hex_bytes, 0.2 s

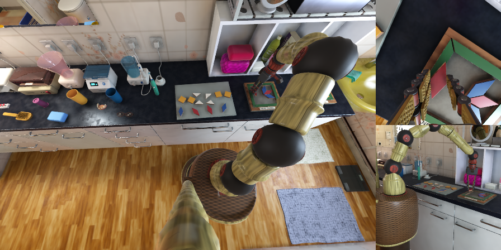R 479 747 558, -2 100 0, 79 1 62, 31. Camera 812, 0 93 36, 100 0 0

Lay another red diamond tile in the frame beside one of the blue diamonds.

7879B98298018096B0CBE
